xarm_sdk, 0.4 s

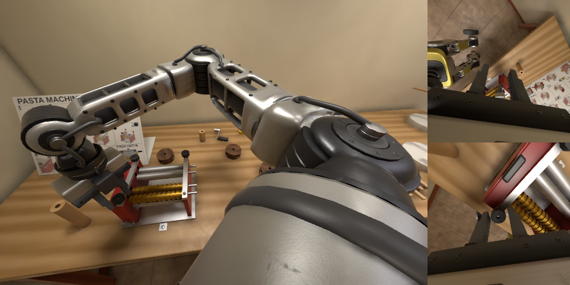R 384 -57 987, 0 0 -100, 13 -99 0, 34. L 359 215 1267, 0 0 -100, 98 -17 0, 37. Base. Head -52 42. Camera 91 -66 1325, 45 -59 -67, -79 -61 0
right.set_servo_cartesian([384.4, -56.7, 986.6, 180.0, 0.0, 7.2])
right.set_gripper_position(260)
left.set_servo_cartesian([359.4, 214.8, 1267.0, 179.9, -0.1, 80.0])
left.set_gripper_position(284)
base.move(0.0, 0.0, 0.0)
head.move(-52.4, 42.1)

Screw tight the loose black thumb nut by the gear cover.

right.set_servo_cartesian([383.8, -56.4, 986.4, 180.1, 0.0, 48.4])
right.set_gripper_position(0)
left.set_servo_cartesian([359.4, 214.9, 1267.0, 179.9, -0.1, 80.0])
head.move(-52.3, 42.1)
